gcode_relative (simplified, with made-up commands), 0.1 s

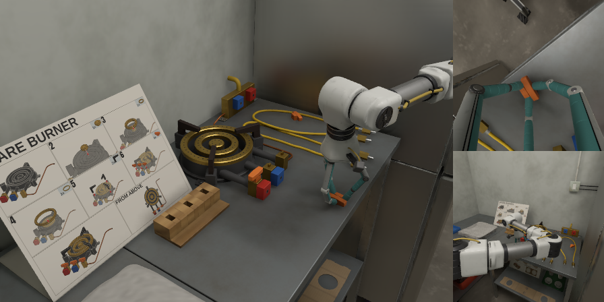R 525 -276 837, -6 -18 -98, 98 17 -10, 19, tips 0 -16 199, 12 7 199, -15 10 199. Base. Camera 429 585 1489, 36 -77 -53, -91 -42 0

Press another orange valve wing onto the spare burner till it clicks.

G91 G1 X0.7 Y-0.1 Z8.0 A-0.3 B-1.8 C-1.5 S3.6
